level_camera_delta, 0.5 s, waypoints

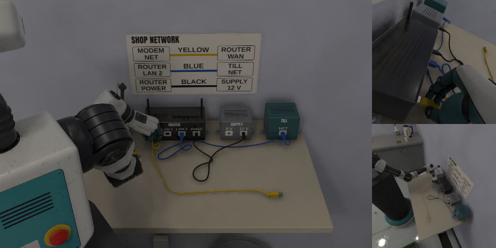R -139 953 1234, 10 97 22, 99 -7 -13, 7, tips 14 36 124, 24 58 126, 5 57 125, -10 43 56, -22 42 51. Base. Camera 994, -1 59 81, 100 2 0

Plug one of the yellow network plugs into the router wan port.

R500500506500499500493t504526489i498486494m500488494r500500500l500500500 B500500500
